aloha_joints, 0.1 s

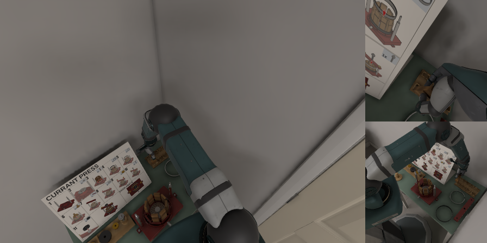R joints -9 70 79 19 -6, 612 95 101, -41 -12 -91, 88 22 -42, 9, tips 18 26 106, 19 55 108, 6 44 67. Torso joints 842. Base. Camera 15 142 1014, 64 -26 -72, -38 -93 0
[-0.151, 1.226, 1.380, 0.326, -0.103, 0.09, 0.018, 0.026, 0.106, 0.019, 0.055, 0.108, 0.006, 0.044, 0.067, 0.842, 0.000, 0.000, 0.000]

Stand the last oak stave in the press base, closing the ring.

[-0.169, 1.103, 1.588, 0.271, 0.179, 0.07, 0.017, 0.027, 0.105, 0.019, 0.053, 0.107, 0.006, 0.044, 0.066, 0.842, 0.000, 0.000, 0.000]
